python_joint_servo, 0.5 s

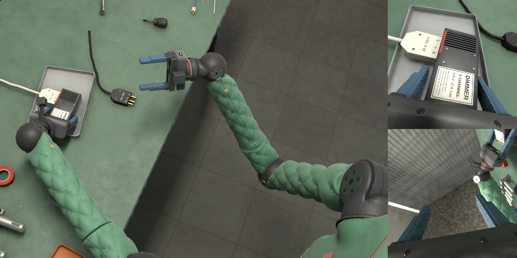R joints 16 20 26 122 -109 61 83, 737 -453 253, 88 47 9, -10 36 -93, 81. L joints 72 -14 -58 29 -89 64 -64, 986 -364 26, -1 -75 -66, -100 3 -1, 80. Torso joints 581. Camera 512 276 1389, 3 -47 -88, -96 -25 9
right.servo_j([0.283, 0.351, 0.456, 2.129, -1.899, 1.066, 1.442])
right.gripper.move(0.081)
left.servo_j([1.256, -0.246, -1.006, 0.513, -1.546, 1.114, -1.116])
left.gripper.move(0.080)
torso.move(0.581)

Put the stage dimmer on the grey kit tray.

left.servo_j([1.285, -0.140, -1.018, 0.706, -1.548, 1.168, -0.980])
left.gripper.move(0.095)
